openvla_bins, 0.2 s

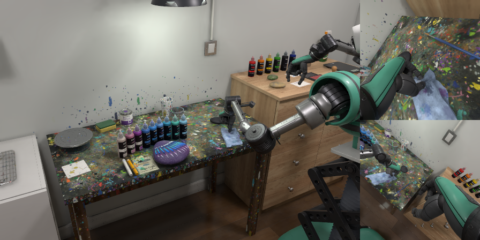R 548 -189 1487, -13 93 34, -68 -33 66, 25, tips 15 19 124, 15 75 126, 6 44 74, -10 40 66, -21 39 60. L 263 51 1656, 1 93 37, 6 37 -93, 0, tips 15 -37 123, 16 -55 124, 7 -45 63, -10 -43 56, -22 -41 51. Camera 812, 0 -89 -45

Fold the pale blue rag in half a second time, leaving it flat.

128 128 128 128 128 128 68 128 128 128 128 128 128 128 128 128 128 128 128 128 128 128 128 126 125 126 128 127 0 128 128 128 128 128 128 128 128 128 128 128 128 128 128 128
